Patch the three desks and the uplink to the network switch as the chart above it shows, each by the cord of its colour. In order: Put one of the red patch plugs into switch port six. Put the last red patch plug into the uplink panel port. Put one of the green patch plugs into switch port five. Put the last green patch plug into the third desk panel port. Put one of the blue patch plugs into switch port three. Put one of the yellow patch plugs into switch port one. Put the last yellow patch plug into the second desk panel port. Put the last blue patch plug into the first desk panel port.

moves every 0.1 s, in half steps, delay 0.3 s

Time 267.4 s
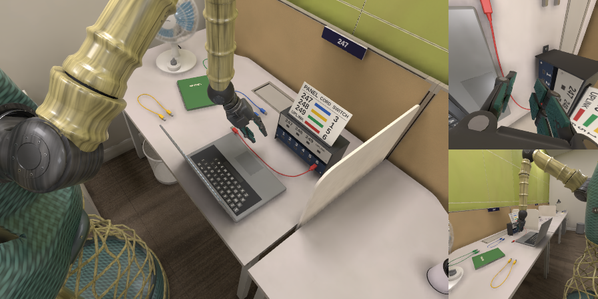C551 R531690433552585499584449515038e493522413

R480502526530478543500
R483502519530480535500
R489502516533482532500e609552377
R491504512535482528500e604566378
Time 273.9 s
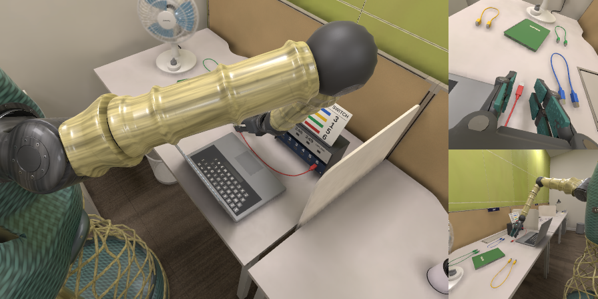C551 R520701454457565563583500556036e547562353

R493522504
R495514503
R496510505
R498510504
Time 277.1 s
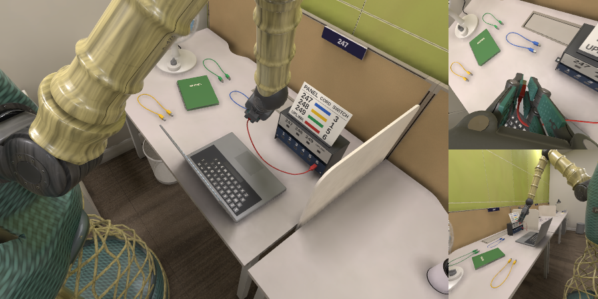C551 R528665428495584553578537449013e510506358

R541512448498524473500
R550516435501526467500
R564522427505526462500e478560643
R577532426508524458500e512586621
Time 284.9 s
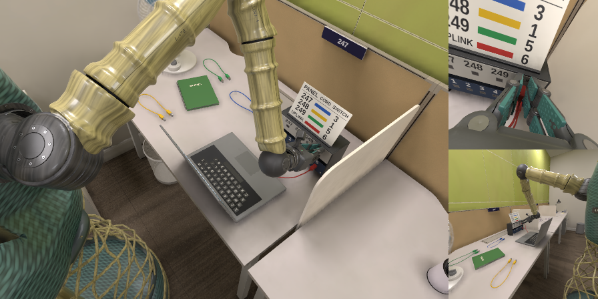C551 R579683402572546552559499419014e506553425

hold
hold
hold
R499498498
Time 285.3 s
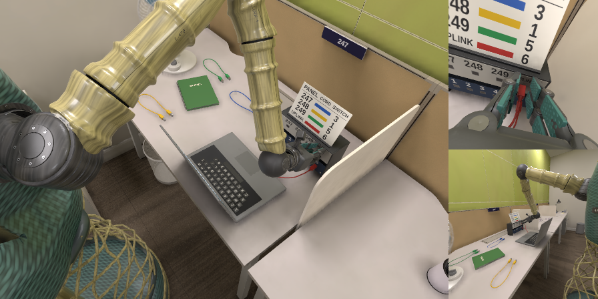C551 R578683402572546552559499419022e506553425

R499496498
R499496498
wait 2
R485490490
R470480481
R457468482502500503500e488464491
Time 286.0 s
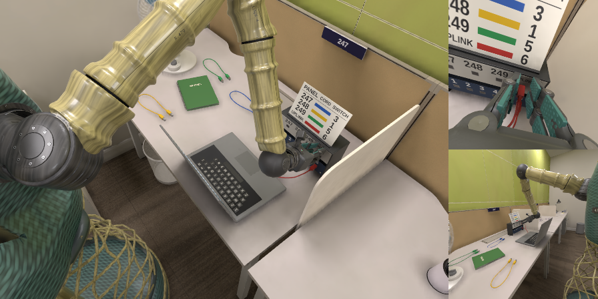C551 R578682402572546552559499419022e506553425

R449460496504500511500e477442486
R441458521505500525500e458416483
R435460548505500536500e442394474
R430470579506502550500e440380454
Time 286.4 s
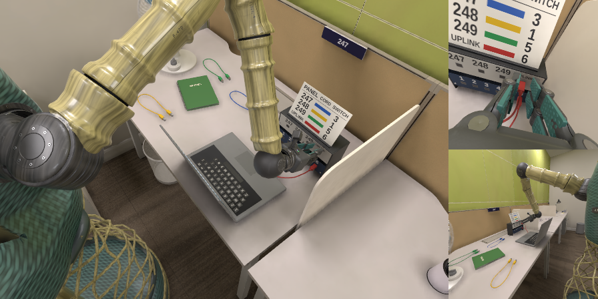C551 R572678399571547552559502419022e502545424

R430480602507504559503e451380434
R435488613504506561500e468394419
R436494619500506558516e495414405
R438498623498508555500e524438395
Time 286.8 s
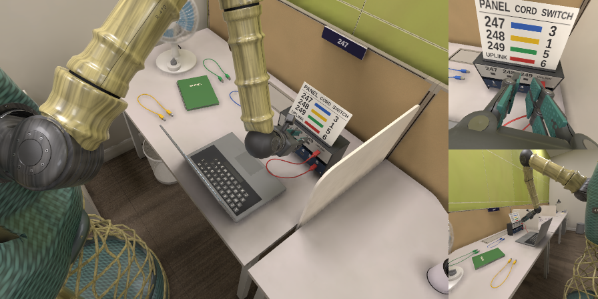C551 R560671409559560554555519419022e493528418

R441500624496510551500e555464386
R444502622494510548500
R446504621492510545500
R449506621489514539500
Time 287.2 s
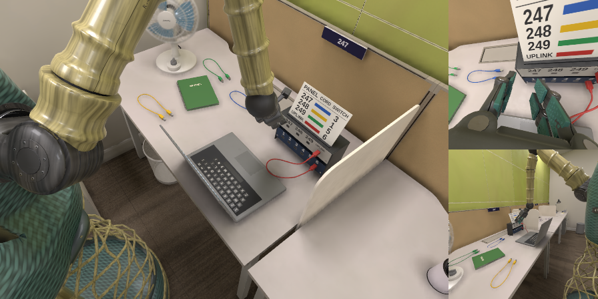C551 R544670437529580552535541416039e494509395

R451508625489516537500
R449510626487518533500
R452512626485522530500
R454516627483526526500
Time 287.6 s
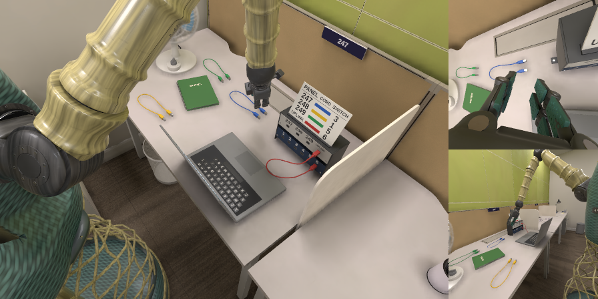C551 R534672459510589545516543411039e509514381

R455520629484530524500
R459524627483538519500
R462528625481544516500
R465534625480550510500
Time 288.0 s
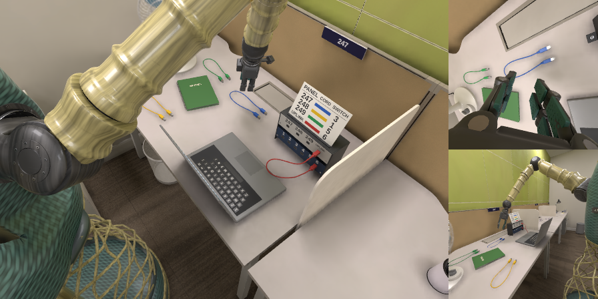C551 R524675486496594534493533406039e520529387

R470540622480556505500
R477546614479564503500
R481552602479568501500
R485560588481562500500
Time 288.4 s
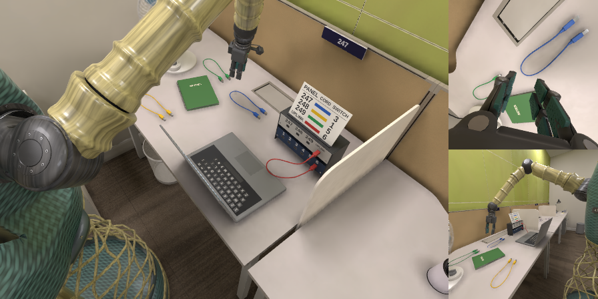C551 R516682516494598519455515412039e503544422

R488566574485554498500
R494564552489540497500
R495556535493526497500
R500532519497514499500
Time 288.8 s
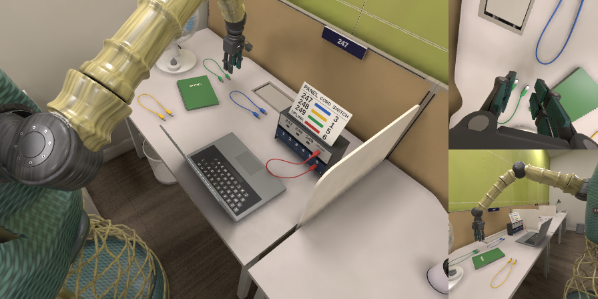C551 R512694536499600504420502440039e485564445

R499512505
R500500500502500499500
hold
R500498500
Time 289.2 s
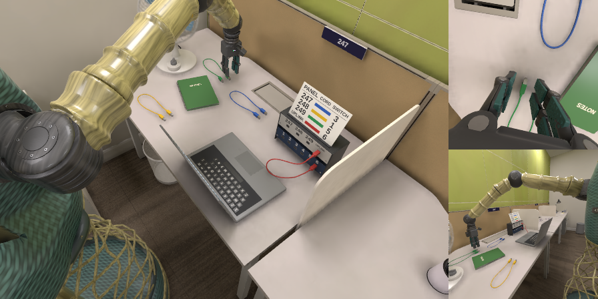C551 R511703543500600499411499454039e481575450

hold
hold
hold
hold
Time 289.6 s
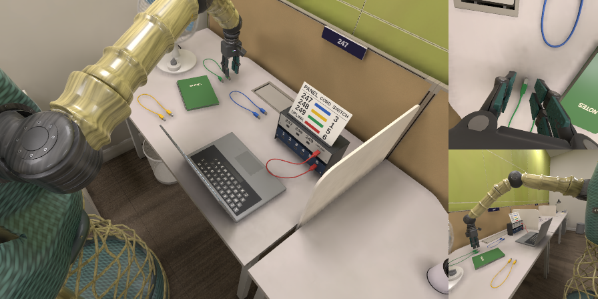C551 R511703543500600500411500454039e481575450

R498512497500498500492
R496524493500496500485
R495530491500496500500
R496528493
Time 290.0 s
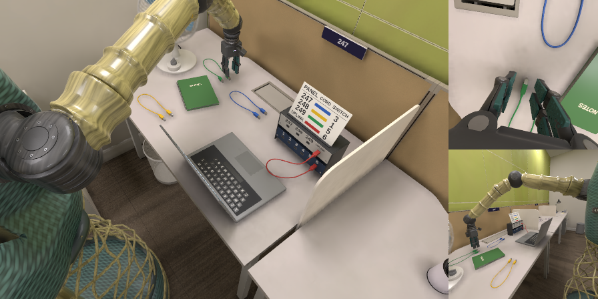C551 R511703543500600500411500454039e481575450

R496522498500498500500
R497516502
R498512504
R498510504
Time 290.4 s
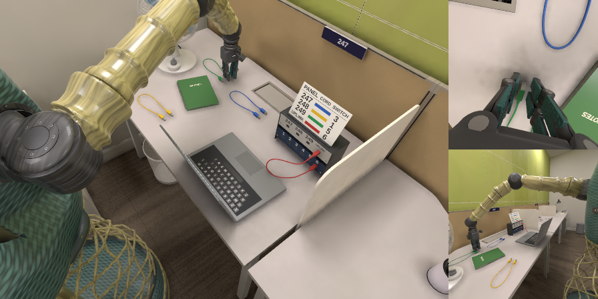C551 R511710541500600500412500452024e481579451

R498506504
R497506502
hold
hold
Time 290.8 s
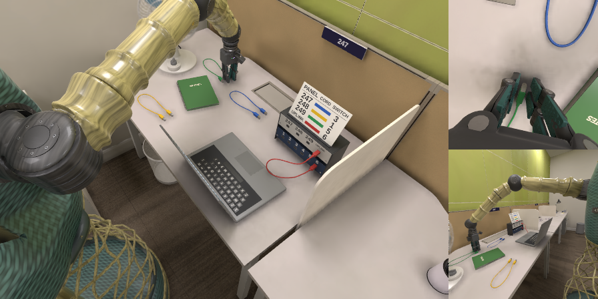C551 R510712542500600500413500451024e481581451

R500502500500500500477
hold
hold
hold
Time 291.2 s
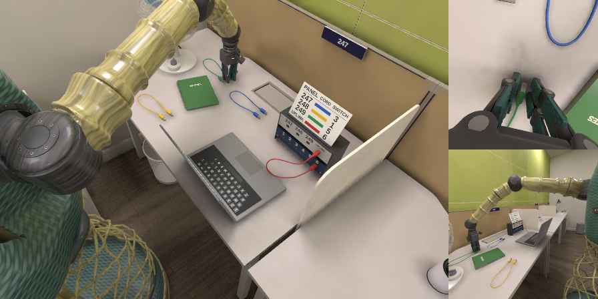C551 R510713542500600500413500451023e481582451

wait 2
R498478489500502500500
R496452474500504500500
R495430452500508500500
R493428430500512500500
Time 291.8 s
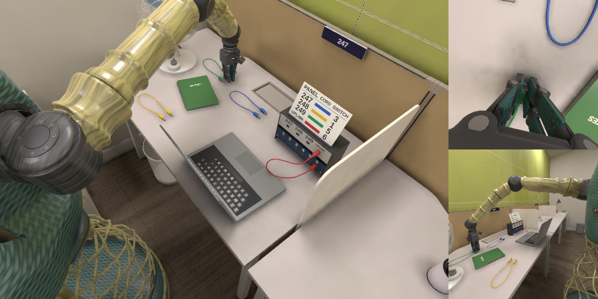C551 R510713543500600500413500451011e481582452

R491438410498516501500
R490450394498518501500
R491466382498520501500
R489478376498520501500
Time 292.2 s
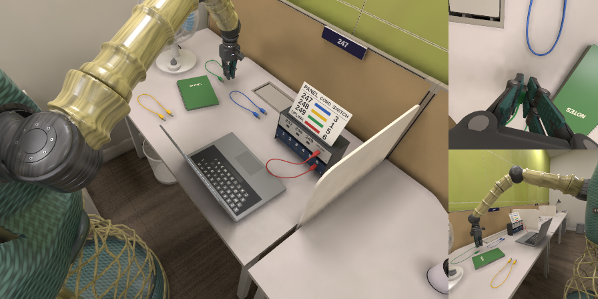C551 R509701533500600501410501457011e482563446

R489492376497520502500
R489504376497520499500
R488518379497518499500
R488530382498516501500
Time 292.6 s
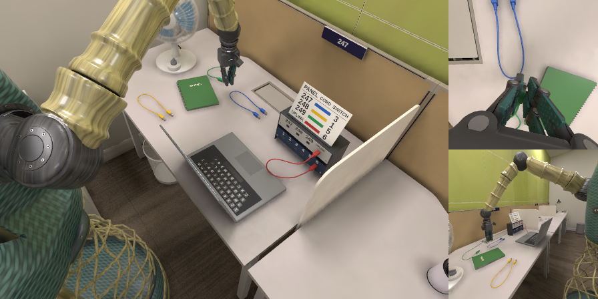C551 R507693505500600501404500472011e483538434

R492544393498514501500
R494552408498510501500
R494552431498508501500
R495546452
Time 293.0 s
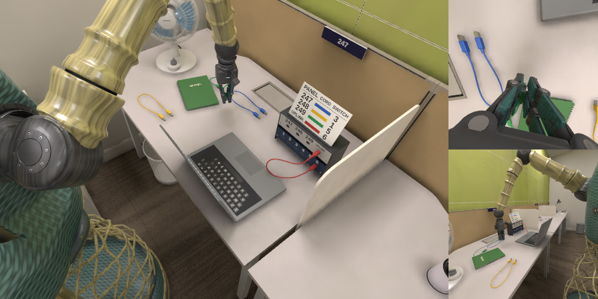C551 R505697480500600501401500484011e485532429

R498536473
R497526488
R498516497
R499512498
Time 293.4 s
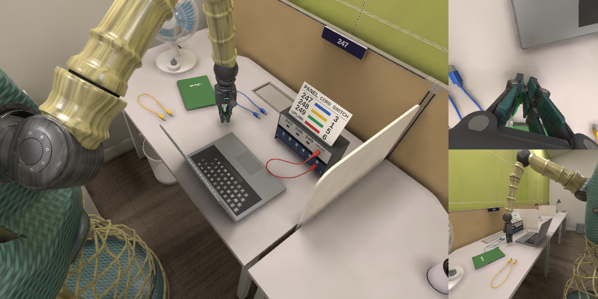C551 R504708466500600500401500489011e488537430

R499510498
R499506498
R500502500
hold
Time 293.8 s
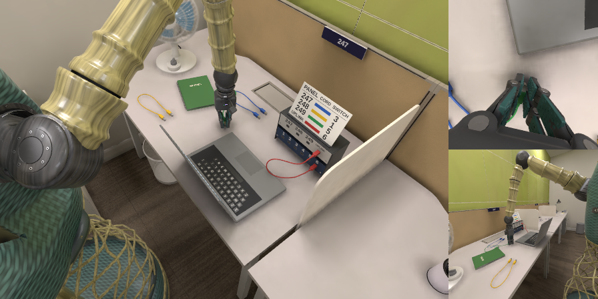C551 R504711465500600500401500489011e488539431

hold
R499500498500500500517
hold
hold
hold
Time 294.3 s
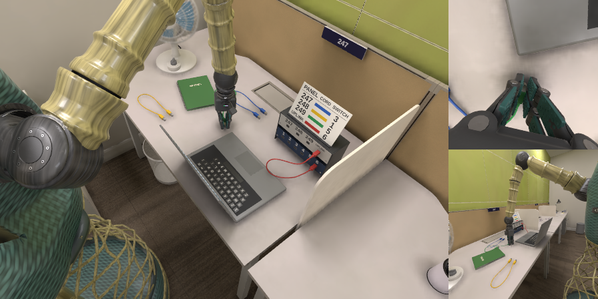C551 R504712465500600500401500489011e489540431

hold
hold
R506486510494500501500
R516472519484498505500
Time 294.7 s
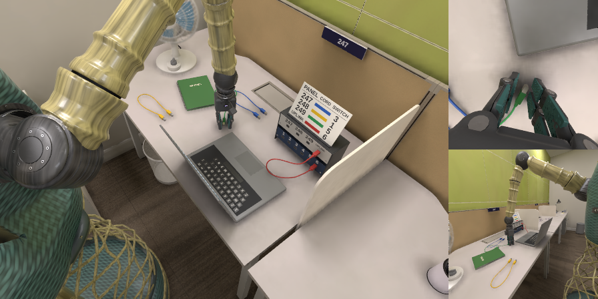C551 R504712465500600500401500489028e488540431

R525464530475498508500
R528464535467496510510
R531466540458496508500
R529470541451496508500
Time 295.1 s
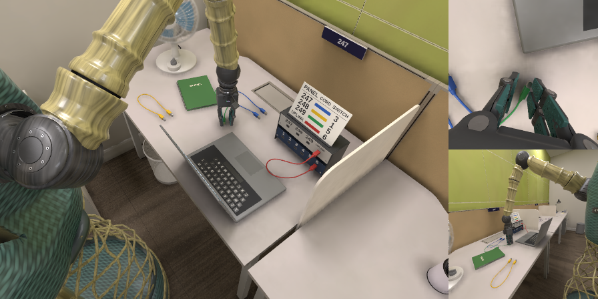C551 R507708468496599489401495488028e488540431

R521474539446496504500
R512476532442494497500
R496480521438494490500
R479486512437494484500
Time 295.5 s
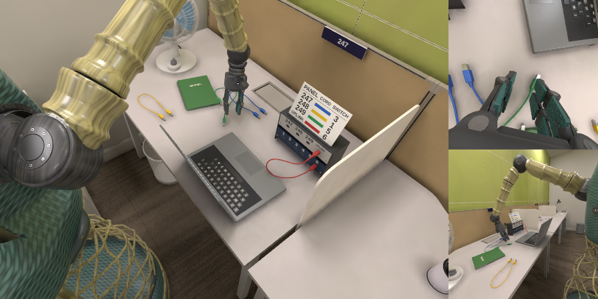C551 R513701477491590456402485489038e484551440

R467494499441494479500
R461504489447494478500
R462512483457496479500
R469516483471496482500
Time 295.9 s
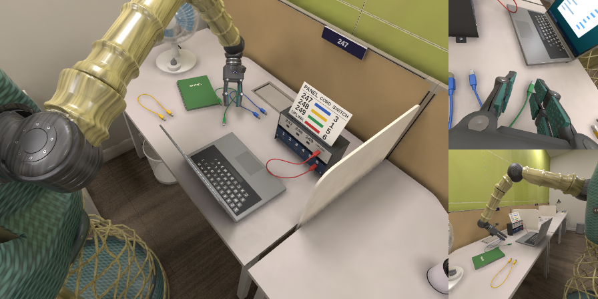C551 R511697480500566425401489491038e472567452

R481512488484498489500
hold
hold
hold
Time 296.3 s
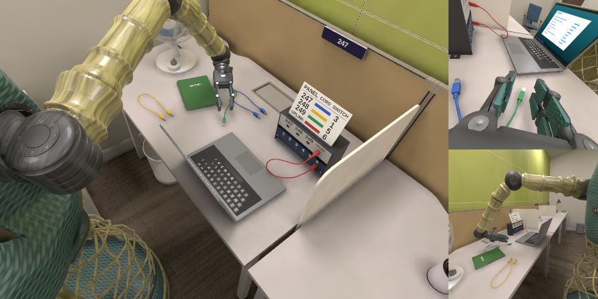C551 R504700477509544410401500489038e459583460

hold
hold
hold
R502500499
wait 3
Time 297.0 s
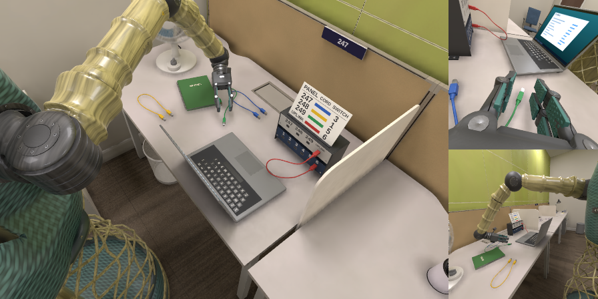C551 R504700477510542410401501489038e457584461

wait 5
R498506497500506500500
R497512495498514501500
R498520492499520503500
R500524493501520502486
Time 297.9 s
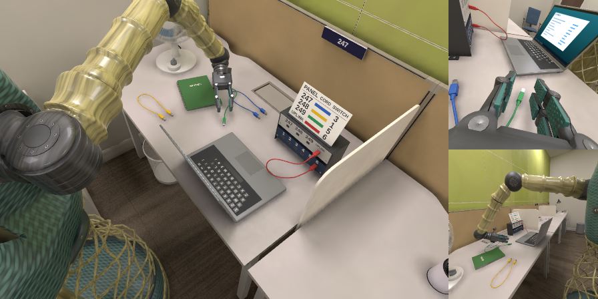C551 R504700476509542410400501491038e458585461

R500522493500516500500
R497520495500510500500
R498516497
R500512496
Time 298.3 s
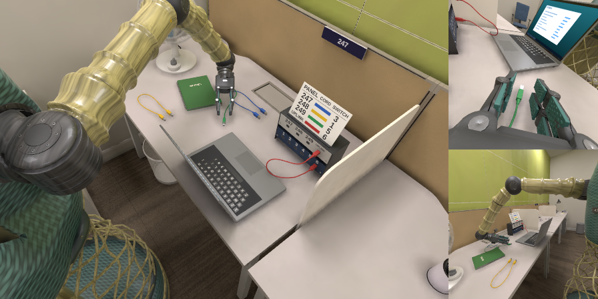C551 R504704475497542409400500503032e463589460

R499512494
R499510494
R500508496
R500506496
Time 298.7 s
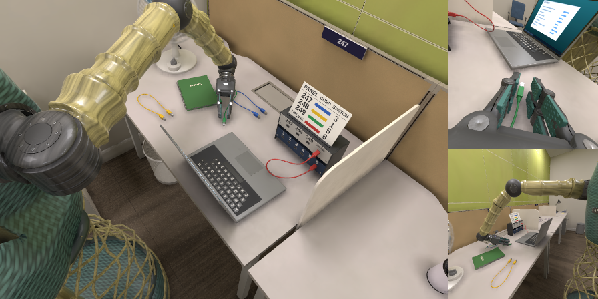C551 R503708474494542409400500506024e465592459

hold
R499502498500500500490
R499502498500500500490
R499502498500500500490
R499502498500500500485
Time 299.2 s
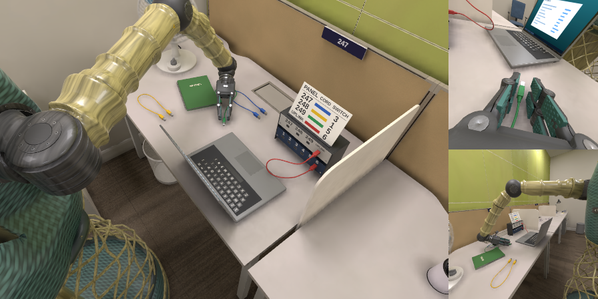C551 R503709473494542410400500506024e465593459

hold
hold
hold
hold
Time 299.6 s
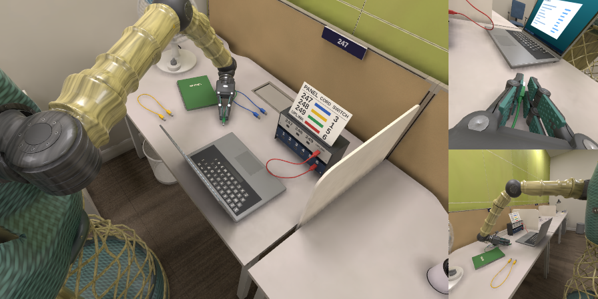C551 R503710473494542409400500506011e465594459

R506478490498496504500
R514450477492490507500
R525426464486484511500
R534416452480476517500
R545416438474468523500
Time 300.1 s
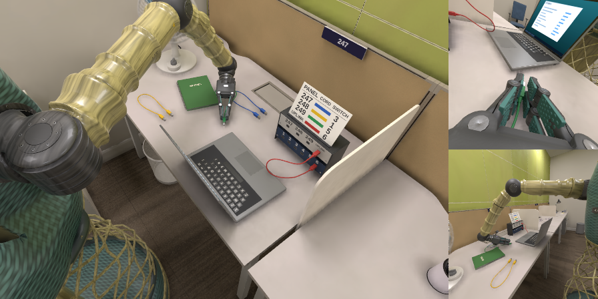C551 R504707472495541409400498504011e465592459

R555420428470462527500
R561428419465458530500
R564434416463454531500
R564442416463452531500
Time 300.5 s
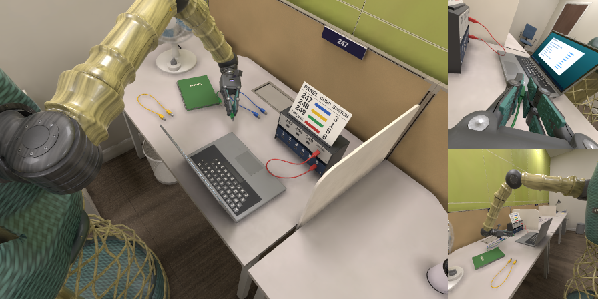C551 R513690460509527404402483486011e464579458

R563450418461452532500
R562458421461452532500
R560468425461452532500
R554478431462452534500e490472494
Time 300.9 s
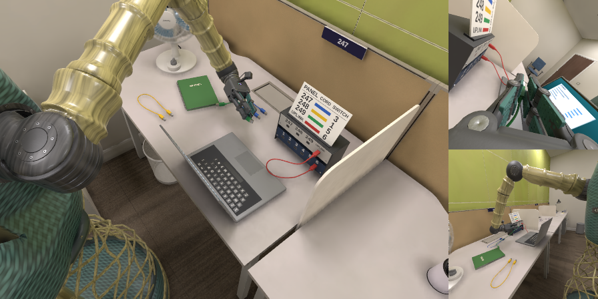C551 R526676442537507407418455464011e463568456

R551486437462452534500e492478495
R545496443462452534500e487482498
R541506448462452534500e485492502
R538516454462452534500e489502504
